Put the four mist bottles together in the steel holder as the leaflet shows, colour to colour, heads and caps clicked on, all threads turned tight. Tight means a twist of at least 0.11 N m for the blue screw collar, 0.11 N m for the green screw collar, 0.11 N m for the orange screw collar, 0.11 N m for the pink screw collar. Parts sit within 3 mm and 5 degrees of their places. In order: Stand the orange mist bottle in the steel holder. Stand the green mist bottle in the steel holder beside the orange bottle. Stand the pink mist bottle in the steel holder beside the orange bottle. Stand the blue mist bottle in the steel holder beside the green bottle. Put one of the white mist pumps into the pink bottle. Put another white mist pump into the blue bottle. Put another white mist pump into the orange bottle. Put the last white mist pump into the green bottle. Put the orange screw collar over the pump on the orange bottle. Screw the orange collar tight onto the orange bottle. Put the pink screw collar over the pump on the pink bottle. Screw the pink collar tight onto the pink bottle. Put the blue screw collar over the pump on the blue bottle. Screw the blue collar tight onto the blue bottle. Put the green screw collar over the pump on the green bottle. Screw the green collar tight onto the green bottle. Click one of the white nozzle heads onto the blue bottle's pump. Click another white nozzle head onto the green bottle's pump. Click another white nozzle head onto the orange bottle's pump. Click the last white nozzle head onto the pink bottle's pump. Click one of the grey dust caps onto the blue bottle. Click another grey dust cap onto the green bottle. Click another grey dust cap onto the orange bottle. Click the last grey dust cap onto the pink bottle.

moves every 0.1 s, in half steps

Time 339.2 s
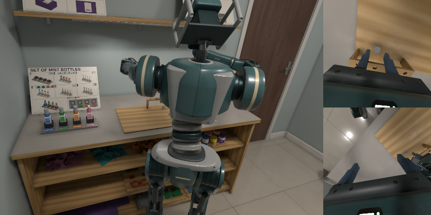C526 R558605541499600500401499516110e627564514 L516650575500600500407500463039e458578530

hold
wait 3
L500518500
L500536500
L500546500
L500544500500500500494
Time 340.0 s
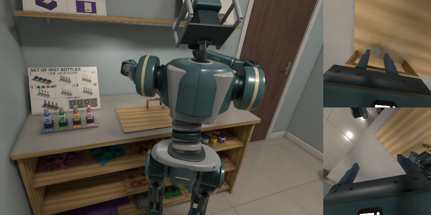C526 R558605541499600500401499517110e627564514 L516656575500600500407500462039e459581530

L500536500
L500528500
L500514500
L500506500
hold
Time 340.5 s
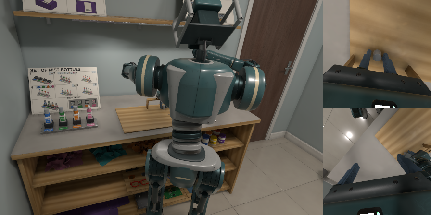C526 R558605541499600500401499517110e627564514 L516662575500600500407500463033e461584530

L500500500500500500467
hold
hold
hold
hold
hold
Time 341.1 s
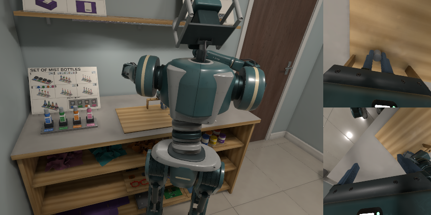C526 R558605541499600500401499516110e627564514 L516662575500600500407500463021e461584530

L481482491
L459466480
L431462465
L411466451e407470454
L391468440e394466437
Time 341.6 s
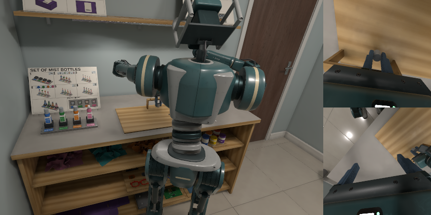C526 R558605541499600500401499516110e627564514 L503655568500600501407500463021e446579523

L381470434e395468422
L379470435
L377468435
L377468433500500500500
L377468433
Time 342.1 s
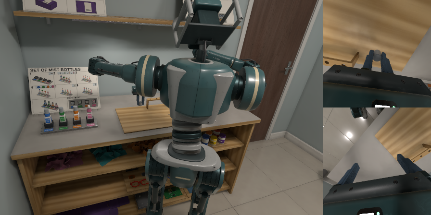C526 R558605541499600500401499517110e627564514 L472647550500600501407501462021e421572498

L377468433
L375470436
L377470435
L379470435
L377468435e490488383
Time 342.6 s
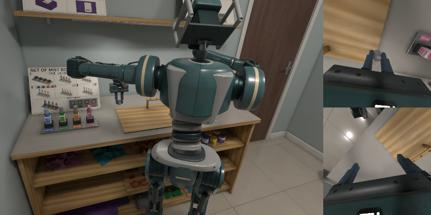C526 R558605541499600500401499516110e627564514 L440638532501600501407501462021e410566465

L377468435501500502500e500496390
L387472439e507498403
L394474443e510496421
L409478452
L421484459
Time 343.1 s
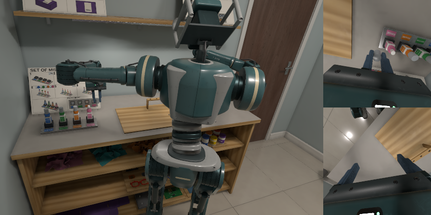C526 R558605541499600500401499517110e627564514 L411631516501600501407501462021e412565441

L442498470
L464506483
L481508491
L491506496
hold
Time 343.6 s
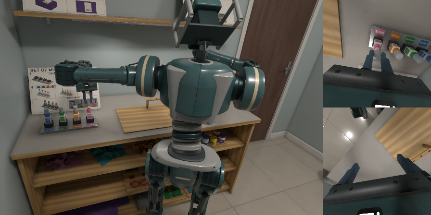C526 R558605541499600500401499516110e627564514 L402631511500600501407500462021e413564437

hold
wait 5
L502502499
L501506498501500502500
L501510498
L502512499
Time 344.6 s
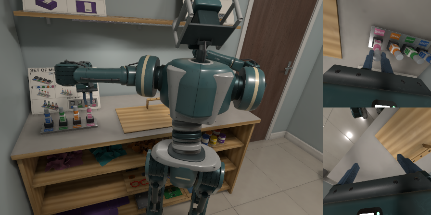C526 R558605541499600500401499516110e627564514 L402633511499600501407500462021e413564437

L500512500
L500512500
L500510500
L500510500
L500512500
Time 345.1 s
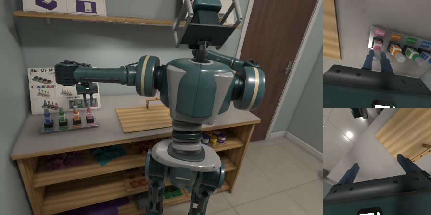C526 R558605541499600500401499516110e627564514 L402636511499600501407500462021e413564438

L501512498
L501508498
L500506500
L499506502
L499506502
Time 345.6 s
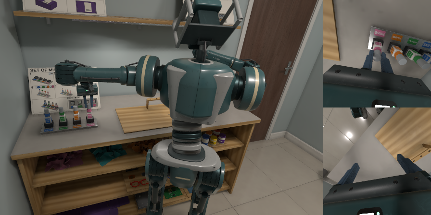C526 R558605541499600500401499516110e627564514 L403638511499600501407500462021e413564438

L498504501
L498504501
L500506500
L500506500
L500506500
